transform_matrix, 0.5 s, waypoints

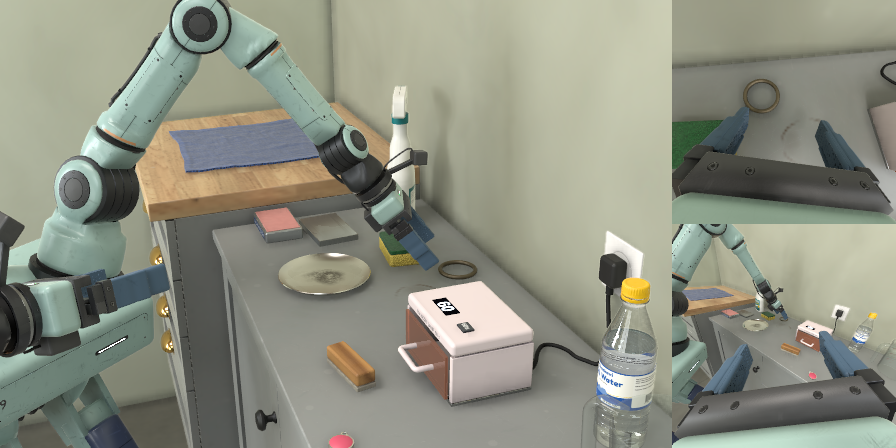R 362 -110 267, 0 99 -13, 95 4 29, 94. L 360 514 68, 50 35 -79, 58 -82 0, 94. Camera 1049 -619 670, -57 73 -39, 80 60 -4
right matrix: -0.297 0.955 0.004 0.362 0.129 0.036 0.991 -0.110 0.946 0.295 -0.134 0.267; gripper: 0.094
left matrix: 0.648 0.576 0.498 0.360 0.460 -0.817 0.347 0.514 0.607 0.004 -0.795 0.068; gripper: 0.094

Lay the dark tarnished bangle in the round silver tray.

left matrix: 0.533 0.712 0.458 0.355 0.541 -0.702 0.462 0.557 0.651 0.002 -0.759 0.063
